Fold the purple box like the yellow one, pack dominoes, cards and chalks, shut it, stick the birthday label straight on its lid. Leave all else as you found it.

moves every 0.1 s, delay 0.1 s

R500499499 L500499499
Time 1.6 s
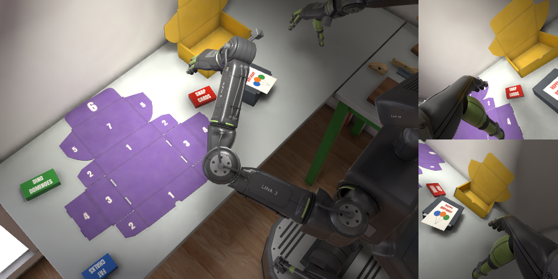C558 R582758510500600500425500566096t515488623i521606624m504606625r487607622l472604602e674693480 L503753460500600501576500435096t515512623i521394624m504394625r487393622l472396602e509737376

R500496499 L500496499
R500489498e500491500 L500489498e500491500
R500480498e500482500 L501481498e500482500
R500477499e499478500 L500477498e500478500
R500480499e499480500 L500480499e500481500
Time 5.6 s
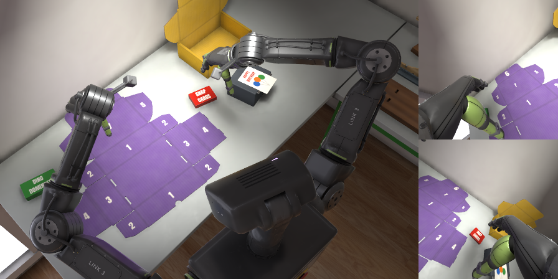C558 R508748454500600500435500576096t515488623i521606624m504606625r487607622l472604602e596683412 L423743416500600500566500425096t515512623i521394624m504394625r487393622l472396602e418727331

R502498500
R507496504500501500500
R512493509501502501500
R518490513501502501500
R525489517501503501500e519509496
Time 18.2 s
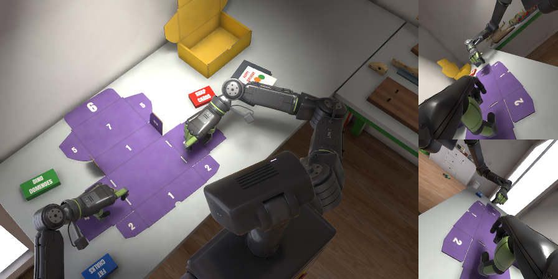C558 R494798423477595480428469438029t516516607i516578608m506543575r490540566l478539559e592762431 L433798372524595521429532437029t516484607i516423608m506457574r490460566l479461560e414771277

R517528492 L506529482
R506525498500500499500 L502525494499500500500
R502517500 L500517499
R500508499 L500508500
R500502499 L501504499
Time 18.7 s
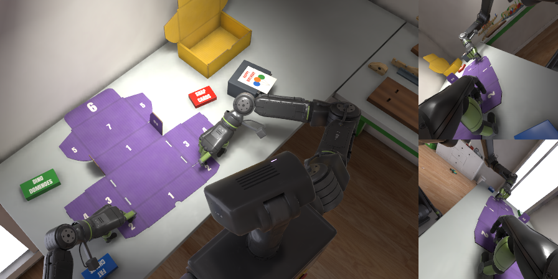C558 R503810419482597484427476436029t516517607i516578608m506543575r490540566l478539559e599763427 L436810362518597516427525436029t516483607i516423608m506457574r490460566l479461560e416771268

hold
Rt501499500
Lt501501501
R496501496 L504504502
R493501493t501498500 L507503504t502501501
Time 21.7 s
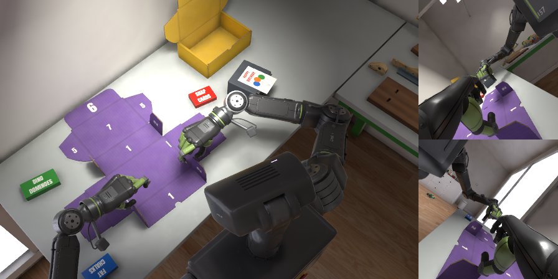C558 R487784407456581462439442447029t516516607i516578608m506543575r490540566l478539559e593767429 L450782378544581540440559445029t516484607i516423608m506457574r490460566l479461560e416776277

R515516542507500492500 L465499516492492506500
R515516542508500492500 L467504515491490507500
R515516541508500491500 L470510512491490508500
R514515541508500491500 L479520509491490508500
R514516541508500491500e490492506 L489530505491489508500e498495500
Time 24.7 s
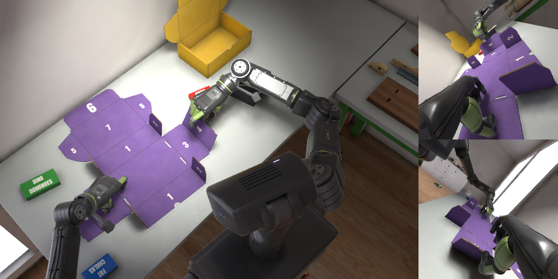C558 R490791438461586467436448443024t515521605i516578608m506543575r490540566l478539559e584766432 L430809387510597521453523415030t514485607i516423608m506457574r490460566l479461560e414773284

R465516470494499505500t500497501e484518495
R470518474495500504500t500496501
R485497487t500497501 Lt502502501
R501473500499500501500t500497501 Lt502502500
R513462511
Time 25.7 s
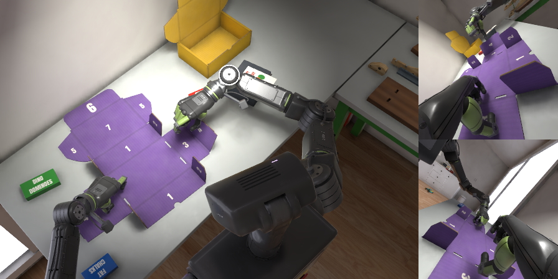C558 R481786430458583465435445448030t516516607i516578608m506543575r490540566l478539559e582767432 L429809387511597521453523415029t516484607i516423608m506457574r490460566l479461560e414773284

R481516481506510491500 L488487488501504499500
R482515480506510491500 L473487475501508500500t499499500
R482515480506510491500 L465490468501511500500
R482516481506510491500 L464491468501514499500
R483518483506511491500 L464492469500515499500
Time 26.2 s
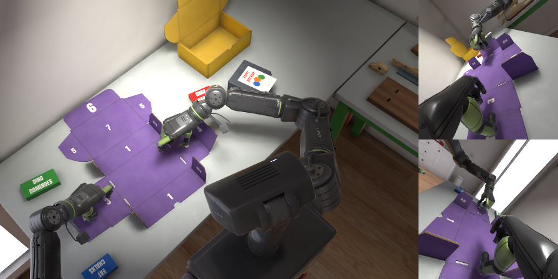C558 R470796420469593481418463456029t516516607i516578608m506543575r490540566l478539559e579765433 L418804376514597520443524422030t517485607i516423608m506457574r490460566l479461560e413770279

R486520486506510491500 L465494470500515500500
R492521491504507494500 L476505478500512500500e497495506
R497521496502503497500 L488518489500508500500e500502508
R501521499 L497521496499505501500e502506507
R501518500 L500516499499502501500e502505504
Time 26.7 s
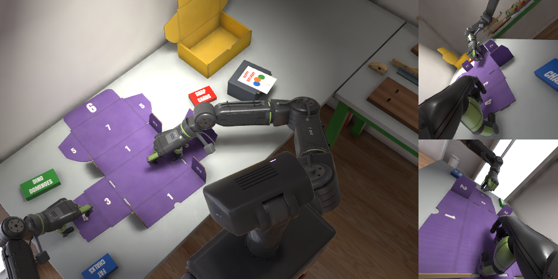C558 R465808416478597491410476464029t516516607i516578608m506543575r490540566l478539559e572765434 L405808365519597517428525436030t516484607i516423608m506457574r490460566l479461560e412767280

R501511500 L501508500
R502507500500500500500
R501507500t500498500
hold
hold
Rt500497501 L503504503
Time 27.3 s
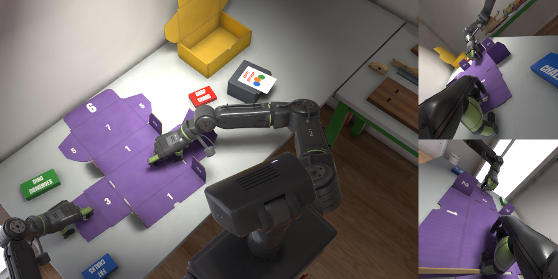C558 R465810416478597492410476465028t516518606i516578608m506543575r490540566l478539559e572767433 L404810365517597516427524436029t516484607i516423608m506457574r490460566l479461560e412768281

L505504505
L508504507
L508504507
Rt501497501 L506499505502500497500
L503493502505500494500
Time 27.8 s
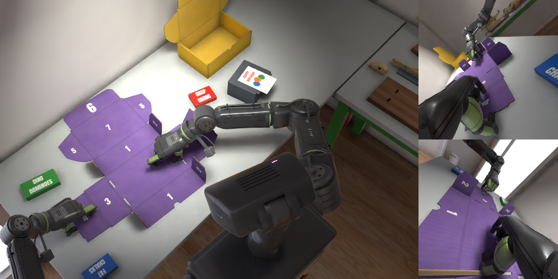C558 R465810416478597492410476465028t516517607i516578608m506543575r490540566l478539559e572767433 L406810367517597516427524436030t516485607i516423608m506457574r490460566l479461560e412769282

L503486502506500492500t500499499
L505480504506500492500
L508476507507500492500
Rt500498500 L513473510507500492500t499497499
L520474516507501492500
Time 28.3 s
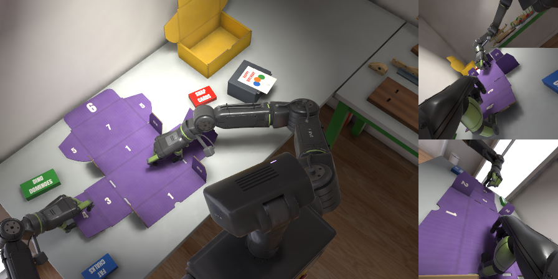C558 R465810416478597492409477464030t516515607i516578608m506543575r490540566l478539559e572766433 L409799369531591528432542440031t516486607i516423608m506457574r490460566l479461560e412770281

L526477522507501491500t499497499
Rt501499500 L532488528507500491500t499497499e504510510
L536501531506500492500e506514513
L536517531504500494500e510520515
Rt503499500 L532522528503500495500t500505501e511520516
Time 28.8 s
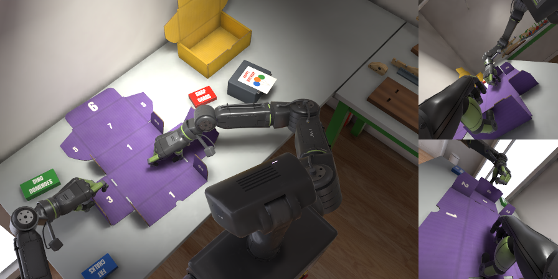C558 R465810416478597492409477465030t514515607i516578608m506543575r490540566l478539559e572766433 L422793381541583537437555445026t515480606i516423608m506457574r490460566l479461560e413772285

L516498515e503506508
Rt502499500 L499473499t501502501e495491499
Rt502499500 L487462488t501502500e491484492
L482465483
L487470488
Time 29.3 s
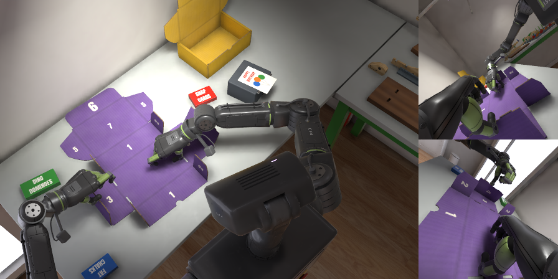C558 R465810417478597492409477465029t516516607i516578608m506543575r490540566l478539559e572766434 L425785383544581539439558446030t516484607i516423608m506457574r490460566l479461560e414773287

R501506497 L495475496
R501499497 L500485499t499500500
R501488498t502499500
R501468499e501486505
R501452499t499500500e500478508
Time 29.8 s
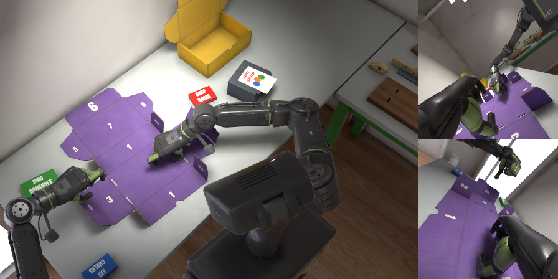C558 R465806416478597491409477464030t517515607i516578608m506543575r490540566l478539559e572766434 L422777381544581539439559446030t516484607i516423608m506457574r490460566l479461560e412769286

R501449498t499501500
R501454499t499501500
R501471500 L500499500
R501489500
hold
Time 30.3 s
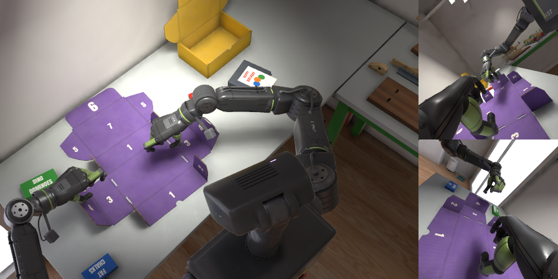C558 R465785416478597491410476465029t516516607i516578608m506543575r490540566l478539559e571756437 L422777381544581539439559446030t515484607i516423608m506457574r490460566l479461560e412769286

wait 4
R501500500 L502498500
hold
hold
R501499500 L501499499
hold
Li500499501
Lt502503507i500494509m499499510
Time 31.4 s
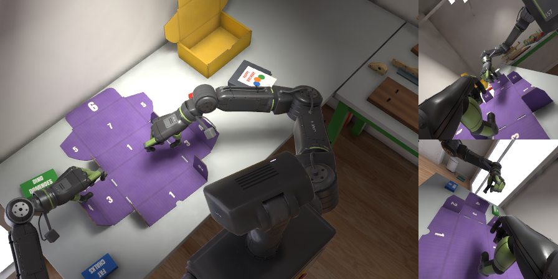C558 R465786416478597491410476465029t516516607i516578608m506543575r490540566l478539559e571756437 L423777381544581539439559446030t515484607i516423608m506457574r490460566l479461560e412769286

Lt504512514i502484516m498489531
Lt499521515i506477513m499460546
Lt496522508i505483506m500447537
Lt498515502i505493502m502456516
Lt500507500i503497500m502475502
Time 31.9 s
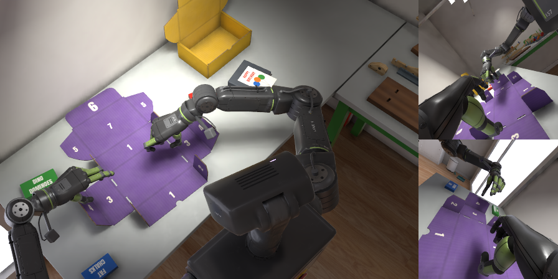C558 R465786416478597491410476465029t516516607i516578608m506543575r490540566l478539559e571756437 L423777381544581539439559446081t516505624i521398624m505421623r490460566l479461560e412769286

Lm501487500
hold
Ri500501502
Rt501496507i500506509m499501509
Rt502487514i502516516m498511531
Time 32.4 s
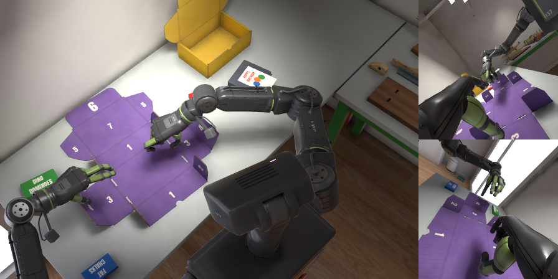C558 R465786416478597491410476465029t516516607i516578608m506543575r490540566l478539559e571756437 L423777381544581539439559446096t516512623i524395624m506394626r490460566l479461560e412769286

Rt500479515i506523513m499540546
Rt498478508i505517506m500553538
Rt498485502i505506502m502544516
Ri503503500m502526502
Rm501513499
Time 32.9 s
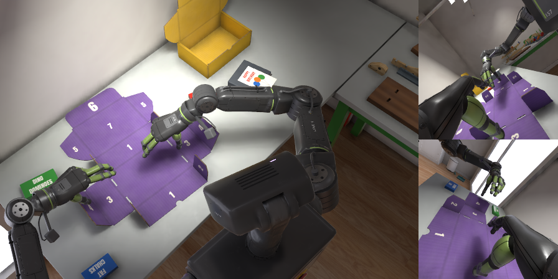C558 R465786416478597491410476465094t516490624i522604625m505594626r490540566l478539559e571756437 L423777381544581539439559446096t516512623i524395624m506393626r490460566l479461560e412769286

hold
R499500499500501500500m500502500 L505500498t499485501i500511501m500511500
R494503496499503500500 L513501494499500502500t499484501i500512501m500512500
R489505494498508499500 L519502492497500505500t500487500i500512500m500511499
R488506494495517498500t499500500 L521502491495499510500t500489500i500510500m500511500
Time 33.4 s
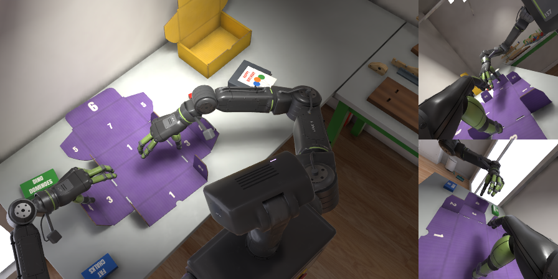C558 R464786416478597491409476466096t516488623i524605625m506606625r490540566l478539559e570757437 L425777380543582538439558446081t515500625i523405626m506403626r490460566l479461560e412769284

R488506494493523498500 L522502491493499513500t500486500i500511500m500512500
R489507495492525497500 L522501492492499514500t500486500i500511500m500512500e494483493
R489506495492526497500 L522502492491499515500t500490500i500511500m500512500
R488506494492526498500 L523502492491499515500t500498500i500505500m500510500
R488507495492526498500 L523502492491500514500t500498500i500506500m500505500
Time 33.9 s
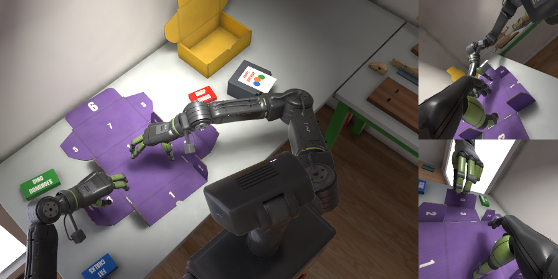C558 R457790413478597488402479508096t515488623i524605625m506606625r490540566l478539559e565759436 L436779375522594527429534439045t515481624i523422626m506421625r490460566l479461560e410763279

R490507496493525498500 L522502492491500514500t500499500i500503500
R492509496493525497500 L522502493492499514500t501490498i500507499m500504499r500500498l500500498
R494512497492526497500 L523502492492499515500t500498500i500502500m500502500r500500499l501500500
R496514498492525498500 L522504492492499514500t500501500i500499500
R499514499493522498500e486512491 L520507494492499513500r500500501l500500501
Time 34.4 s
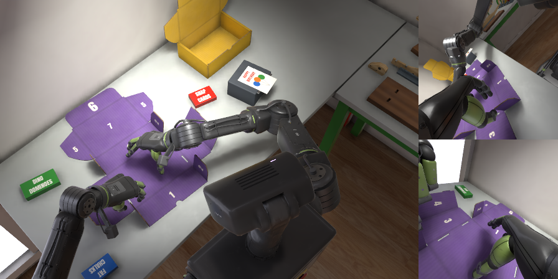C558 R452796410476596484417488555096t515488623i524605625m506606626r490540566l478539559e554768432 L447781370495599511424504435031t515475624i523430625m506428625r490460565l479461559e408757285

R500513500495517498500e490508494 L515510495494499510500
R501512500 L508512497
R501509499500502500500 L503511499
L501505499
hold
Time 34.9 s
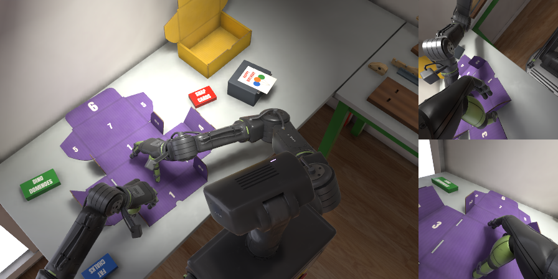C558 R451803410474595484433495574096t515488623i524605625m506606626r490540566l478539559e551773429 L452787368482598502426488434036t515478624i523427625m506428625r490460566l479461560e408757291

hold
L501499500
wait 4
R502507501 L500509499t500498500i500501500m500501500
R503516502 L498518499t500494499i500503499m500503499r500500498l500500498
R503518502 L498520499t500496500i500505500m500505500r499500500l501500500
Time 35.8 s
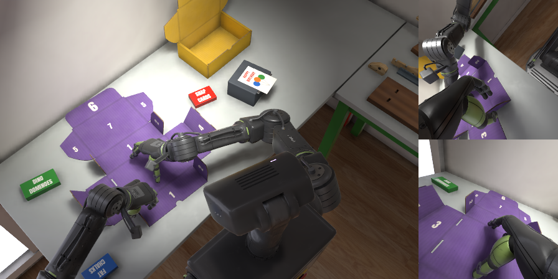C558 R451804410474595484433494574096t515488623i524605625m506606626r490540566l478539559e551773429 L452789368482598503426488434035t515478624i523427625m506428625r490460566l479461560e408758290

R502513500 L500517499i500502500m500502500
R502512499 L501510500i500503500m500502500r500500501l500500501
Rt499503501m499500500 Lt500498500i500501500m500502500
Rt498503501 Lt500501500i500499500m500500501
Rt498504501 Lt500496500i500502500m500502500r500500499l500500499
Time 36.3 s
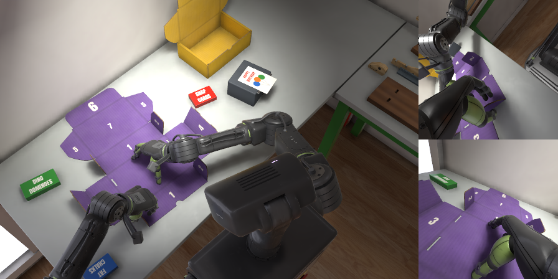C558 R451807411474595483432494574096t517486622i524605625m507606625r490540566l478539559e553775428 L452796368482598503426488434026t515474624i523432625m506433625r490460566l478461560e409762288

Rt497504501 Li500504500m500505500r499500500l501500500
Rt497505502 Lm500506499r500500501
Rm498500501 Lt500497500i500504500m500505500r500500501
Rt496506502 Lt500497500i500504500m500505500
Lt500497500i500504500m500505500
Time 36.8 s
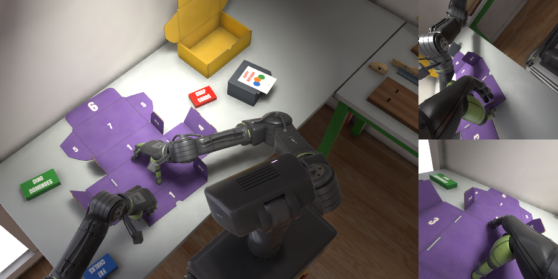C558 R451807411474595483433494574096t516486623i524605625m507606625r490540566l478539559e552775428 L452796368482598503426488434016t515469624i523437625m506439625r490460566l479461560e409761288

Rt496506502m498500501 Lt500497500i500505500m500505500
Lt500497500i500505500m500505500
Rt496507502m498499501 Lt499497500i500505500m500505500
Lt499496500i500505500m500505500
Lt500496500i500505500
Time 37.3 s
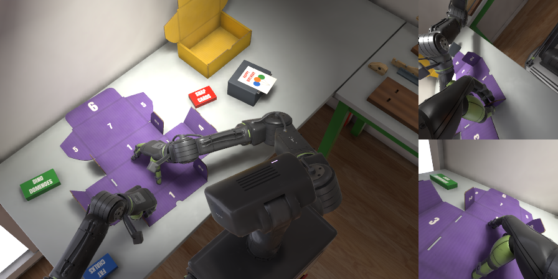C558 R451807411474595483433494574096t516487623i524605625m507607625r490540566l478539559e552775428 L452796368482598503426488434004t515465624i524444625m506447626r490460566l479461560e409761288

Rt496508502 Lt500499500i500501500m500501499
Lt501495498i499501499m500503498r500500499l500500499
Rm498498500 Lt501490496i499503498m499505497r500500497l500500497
Rt496508502 L498499502500500499500t501488496i499505498m499506497
Rt496509502 L490492509500500493500r500500497l501500497
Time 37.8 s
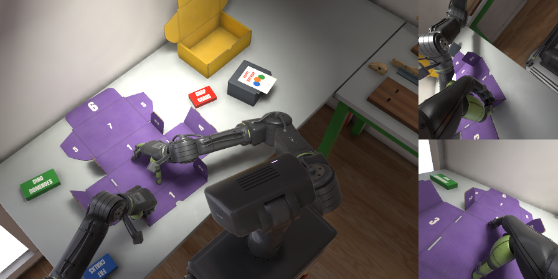C558 R451807411474595483432494574096t516487623i524605625m506607625r490540566l478539559e552775428 L452796368482598503426488434000t515462624i523447625m506448625r490460564l479461558e409761288

Rm498498501 L481486516500500488500m500507497r500500497l501499497
L475488522500500486500r500500497
Rt495509502m498497501 L473493525500500486500t499490497r500500497l500500498
Rm499495501 L475500528496500491500i499505498m499508496r500499497l500500498
L478507530492500496500
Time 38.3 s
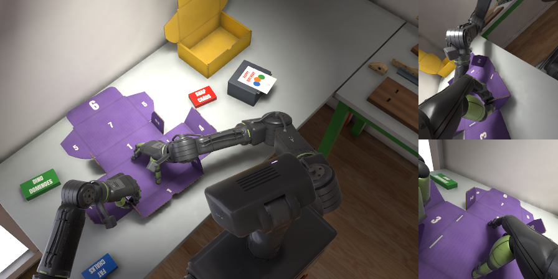C558 R451807411474595483433495574096t516489623i524605625m505608625r490540566l478539559e552775428 L442792377504600502425504434000t517461624i523447625m507448626r490460560l479460554e409762291

L481515528490500499500t497490496r500499498l500499498
Rm500494502 L484518524490499499500t498492497i499503499m499505497
Rt494508502 L491511515t500497499i500501500m499502499r500501500l500500501
Rt493508502m500494502 L496501506498500501500t501501500i500499500m500499500
R502512498500500499500m500494501 L498494501t501503500i500497500m500497500r500500501
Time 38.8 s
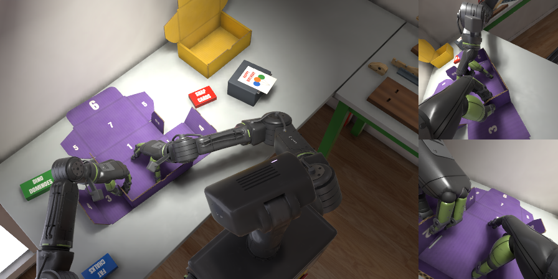C558 R451807411474595483433494574096t516488623i524605625m506607625r490540566l478539559e552775428 L435796387507599487425497434001t517463624i523447625m507448626r490460558l478460553e411762308

Rm500493501 L499489500t500505500i500495500m500495500
L500478500t499513500i500487500m500484499r500500502l501501502e496486502
Rt493508502 L498468503t498506501i500493501m500491500l500501504
R503512498 L487475515501500502500t498511500i500487500m499487500r500499504
Rt492509502m500492502 L476489529502500504500t499506500i500491500r500500504l500500503
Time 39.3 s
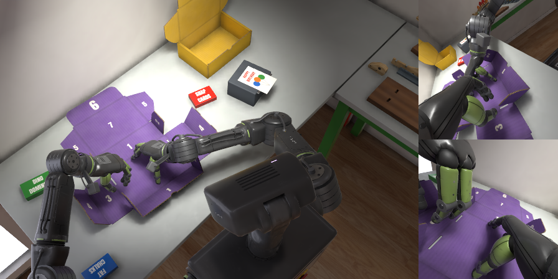C558 R451807411474595483433495574096t516488623i524605625m506607625r490540566l478539559e552775428 L433786389506599488425497434022t516473624i523436625m507435625r490460561l478461556e410757309

L470497535502501506500r500500504
L469497536503501508500l501500502
L470497535504501509500r500500502
Rm500492502 L471499533504501509500
Rm500491502 L478507525503500507500
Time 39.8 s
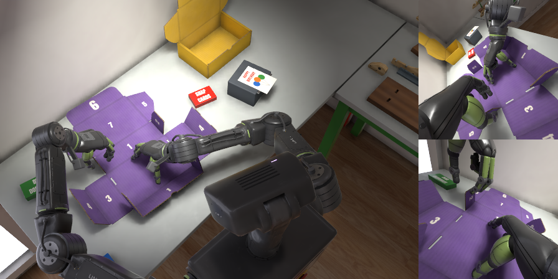C558 R451807411474595483433495574096t516488623i524605625m506607625r490540566l478539559e552775428 L417784407494600493425491435036t515479624i523428625m506428625r490460566l479461559e415749326

L486515516503500505500
Rt491509501 L494512507502500503500
L498504502
L500500500
Rm500491502
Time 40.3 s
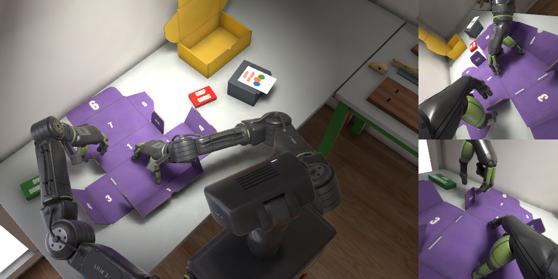C558 R451807411474595483434495575096t516487623i524605625m506607625r490540566l478539559e552775428 L411789413488599496426488434036t515479624i523428625m506428625r491460566l479461559e420748333

L500501500i500499500
R502514499501500499500t491510502m500490502 L498510503500501500500t500495499i500502500m500503499
R501516501 L497519505500502500500t500495500i500504500m500505500
R502516500500500499500t491511502 L498521504
Rt491513503 L499518502t500499500i500501500m500501500
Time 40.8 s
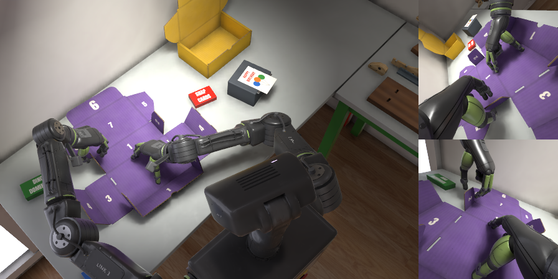C558 R451807412473595484434494575096t516485622i524605625m507605625r490540566l478539559e552775428 L410794415488599496424488436029t515475624i523431625m506431625r491460566l479461559e421749335

L500511500t500493499i500503500m500503499r500500499l500500499
Rt491514503m498492502 Lt499497500i500504500m500505500r499500500l500500501
Lt499498500i500504500l500500501
Rt491515503m498493502 Lt500498501i500504501m500504501r500500501
Rt491515503m498493501 Li500504500m500505500
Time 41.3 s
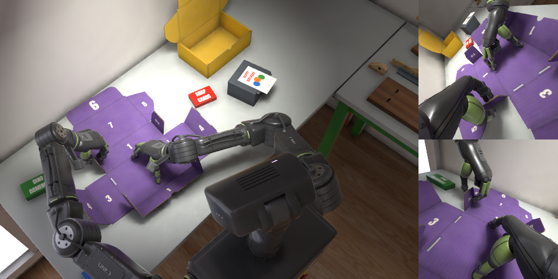C558 R451807412473595484435494575096t515486622i524605625m507605625r490540566l478539559e552775428 L410798415487599496424488436020t515471624i523435625m506437625r490460566l479461560e422751335

Lt500497500i500506500m500505500l500500499
R502516500 L499500501t500495500i500506500m500506500
Lt500495500i500505500m500505500
Rm498493502 Lt500496500i500506500m500506500
Lt500495500i500506500m500505500
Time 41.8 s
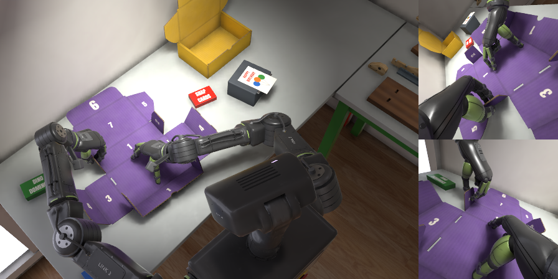C558 R451807411473595484434494575096t515486622i524605625m507605625r490540566l478539559e552775428 L410798415487599496424488436005t515465624i523443626m506445626r490460566l479461559e422751335

Rt491516503 Lt500495500i500505500
L500500500t500496498i500503498m500502498
Rt492516503 Lt501489495i499505497m499506496r500500497l500500498
Lt502483493i498508496m499509495l501500497
Lt502482493r500500497
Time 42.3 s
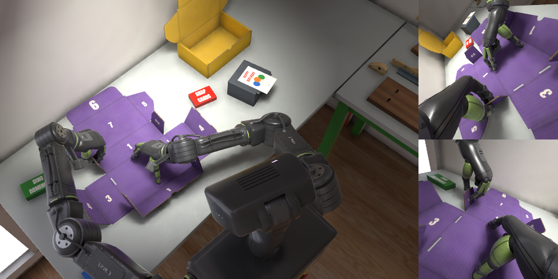C558 R451807411473595484434494575096t515486622i524605625m506606625r490540566l478539559e552775428 L410798415488599496424488436000t515462624i524447625m506448625r490460565l478461558e422751335

L500499500501500500500t502483494i497508497r500500497l501499497
Rt492517503m498493503 L504495495507501501500r500500497e486506478
L508492488513501501500r500500497l500500498
L510492483515500500500i499509496m499509495r500500497l500500498
Rm498494502 L512493483515500501500
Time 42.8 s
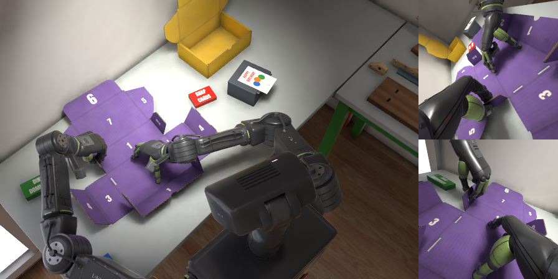C558 R451807411473595484434494575096t514487623i524605625m506605626r490540566l478539559e552775428 L412796412486599510424495435000t514461624i523447625m506448625r490460560l479460554e417754326

Rt493517503 L515496482513500504500r500499497l500499498
L519499482511500508500
Rt494518503m498495501 L521504482509499511500
Rt494518504 L522509483507498511500t505483493i498506497r499499499l500499499
Rm498495501 L521514486503494510500
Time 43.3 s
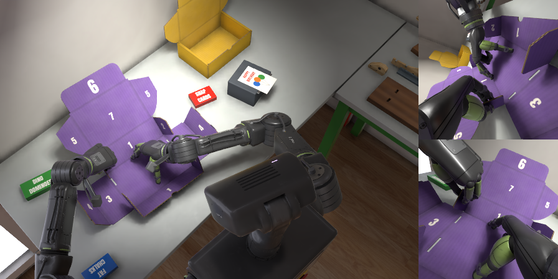C558 R451807411473595484434494575096t514487623i524605625m506605626r490540566l478539559e552775428 L420794404472591531425499434000t512462624i524449625m506449624r491459557l479459552e411762305

Rt495518504m498495501 L519517490501491509500
L512516492502496506500t507482494m500507498r500498499e500504489
R503513501 L505514492502503503500
R504499498t495516503 L500512492502507502500
R507482496 L500513493502508501500
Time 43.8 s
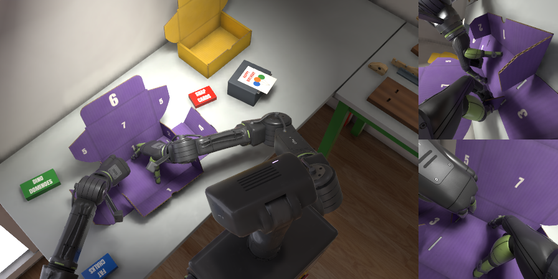C558 R452807411474595483434495575096t514491624i524605625m506607625r490540566l478539559e552775428 L426798399459584536428494431000t514462624i524448624m506449624r490457556l478459551e410764297

R511465498t496509501m499496501e502484509 L499510495501505500500
R514455500t503501499i500494501m501496499e503478512
R510455501t505503499i500488501m502491499e498478510 L499506499499500500500
R504460501501498500500t505503499i500489500m501491499
R505463503503491501500t502505499i500494499m501489500
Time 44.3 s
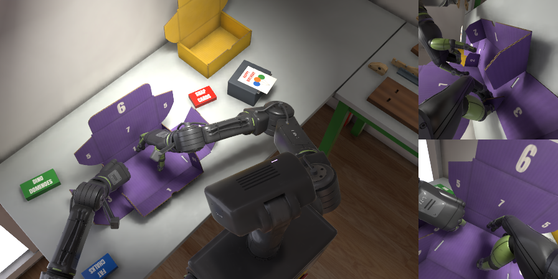C558 R457788410474595484434495575074t513506625i523594627m506594626r490540566l478539559e552767432 L426800398460582541424495435000t514461624i524448625m506449625r490457556l478459551e410765293

R510467508506483503500t501508499i500492499m500488500
R518477516508479504500t500509500i500489500m500488500
R525489522508478504500t500510500i500489500m500488500
R528496525508477504500t500508500i500488500m500495500
R529499525508477504500t500502500i500495500m500495500
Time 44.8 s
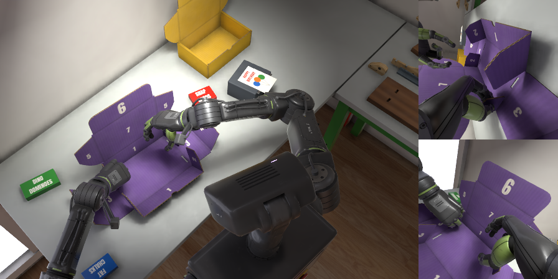C558 R465776418474596487414483547045t515518625i523580626m506576626r490540566l478539559e565759436 L426800398460582541424495435000t514461624i524448625m506449625r490457556l478459551e410765293

R529500525509477503500t500502500i500495500
R528500525509477503500t500503499m500496499
R528500525508477504500t500502500m500499500
R528500525508477504500
R528499525509477504500
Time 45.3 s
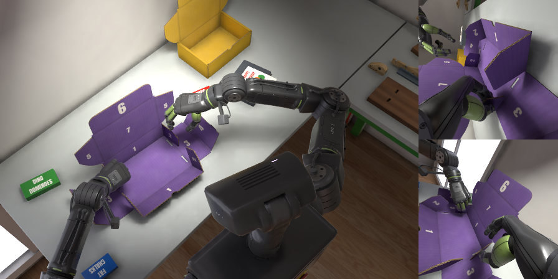C558 R481776432472595491404472504036t515522624i523573626m506572625r490540566l478539559e589754434 L426800398460582541424495435000t514461624i524448625m506449625r490457556l478459551e410765293

R528500525509477504500 Lt506482492i498508497m499507496
R528500525509476504500
R528500524509476503500
R527502524509477503500e500499500
R525506523509478504500
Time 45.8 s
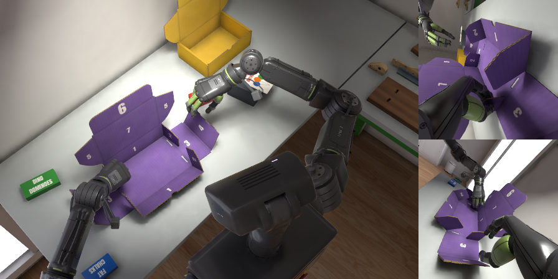C558 R497776446468595493414468459036t515521625i523573626m506573626r490540566l478539559e597754431 L426800398460582541424495435000t515461623i524448625m506449624r490457556l478459551e410765293

R518517516507482503500
R508529506504488501500
R499530499
R494525495
R495514495501500500500
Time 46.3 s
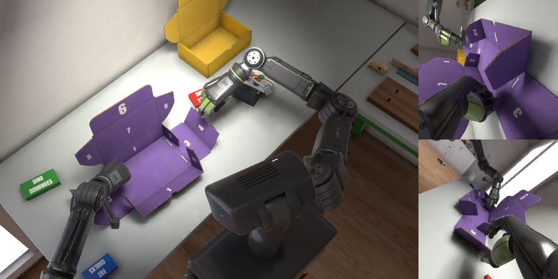C558 R503788451466594493427469439036t515521625i523573626m506573626r490540566l478539559e595758431 L426800398460582541424495435000t515461623i524448625m506449624r490457556l478459551e410765293

hold
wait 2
Lm500506498
R499499500
R498499500
hold
